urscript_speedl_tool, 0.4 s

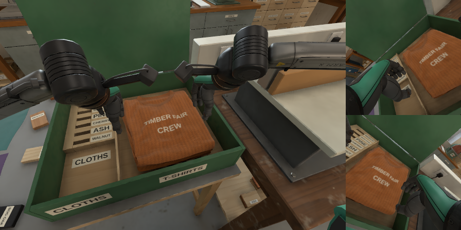R 85 314 319, 2 100 -7, -25 8 97, 45, tips 15 17 124, 21 77 125, 4 77 126, -12 77 121, -27 79 110. L -138 315 271, 2 100 -6, 23 -6 -97, 44, tips 15 -17 124, 21 -76 125, 4 -77 125, -12 -77 121, -27 -79 109. Base. Head -10 42. Camera 1335, 1 73 68, 100 -2 0

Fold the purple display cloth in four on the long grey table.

speedl(in_tool([0.056, 0.043, -0.104, -0.13, 0.01, 0.17]), a=5) # right
rq_move(135) # right
set_thumb([0.000, 0.000, 0.000]) # right
set_index([0.000, 0.000, 0.000]) # right
set_middle([0.000, 0.000, 0.000]) # right
set_ring([0.000, 0.000, 0.000]) # right
set_little([0.000, 0.000, 0.000]) # right
speedl(in_tool([-0.082, -0.068, -0.108, 0.13, -0.01, 0.14]), a=5) # left
rq_move(136) # left
set_thumb([0.000, 0.000, 0.000]) # left
set_index([0.000, 0.000, 0.000]) # left
set_middle([0.000, 0.000, 0.000]) # left
set_ring([0.000, 0.000, 0.000]) # left
set_little([0.000, 0.000, 0.000]) # left
set_base([0.000, 0.000, 0.000])
set_head([0.00, 0.00])
